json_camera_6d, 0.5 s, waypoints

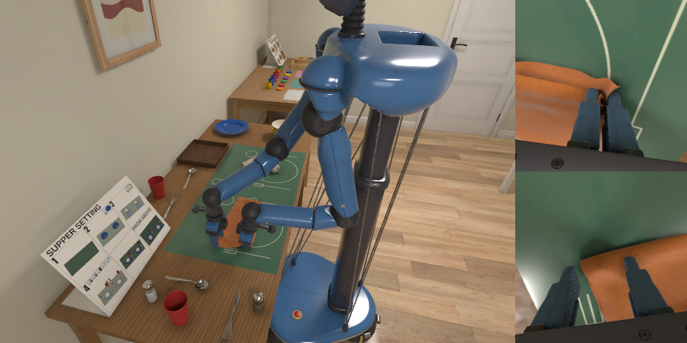R -165 279 1251, 1 81 58, 24 -57 79, 50. L -47 294 1243, -12 66 74, -26 70 -66, 10. Base. Camera 1719, -1 -83 -56
{"right": {"position": [-0.165, 0.279, 1.251], "rotation": [-0.970, -0.133, 0.205, 0.244, -0.566, 0.788], "gripper": 0.050}, "left": {"position": [-0.047, 0.294, 1.243], "rotation": [0.958, 0.271, -0.089, -0.260, 0.701, -0.664], "gripper": 0.010}, "base": [0.000, 0.000, 0.000]}

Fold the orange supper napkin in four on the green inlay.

{"right": {"position": [-0.164, 0.285, 1.253], "rotation": [-0.970, -0.133, 0.205, 0.244, -0.566, 0.788], "gripper": 0.050}, "left": {"position": [-0.047, 0.294, 1.243], "rotation": [0.958, 0.271, -0.089, -0.260, 0.702, -0.663], "gripper": 0.006}, "base": [0.000, 0.000, 0.000]}
